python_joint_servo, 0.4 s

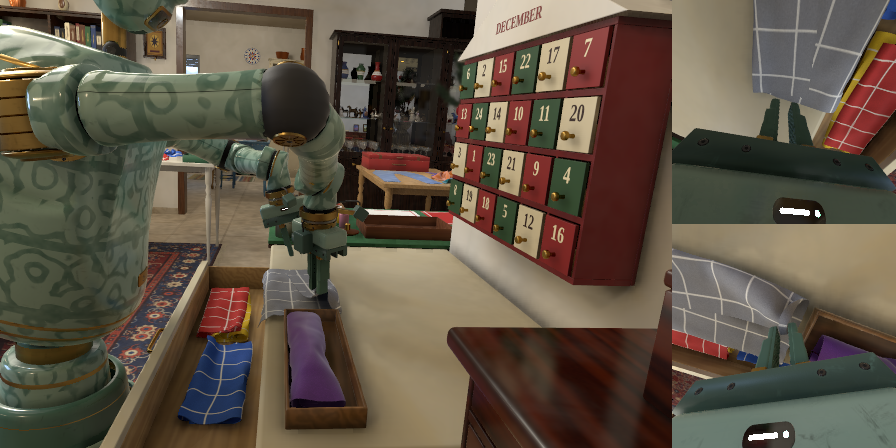R joints 112 17 -115 102 110 -70 72, 498 -26 810, 5 11 -99, 52 -85 -6, 14. L joints 68 60 -70 132 85 -104 11, 465 238 804, 29 -1 -96, -96 1 -29, 14. Torso joints 224. Base. Camera 415 -885 1118, 12 97 -21, 99 -11 6
right.servo_j([1.959, 0.293, -2.007, 1.786, 1.916, -1.229, 1.264])
right.gripper.move(0.014)
left.servo_j([1.181, 1.046, -1.222, 2.305, 1.492, -1.807, 0.185])
left.gripper.move(0.014)
torso.move(0.224)
base.move(0.000, 0.000, 0.000)

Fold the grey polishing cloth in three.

right.servo_j([1.934, 0.266, -1.972, 1.709, 1.992, -1.317, 1.007])
left.servo_j([1.236, 1.006, -1.221, 2.215, 1.626, -1.846, 0.150])
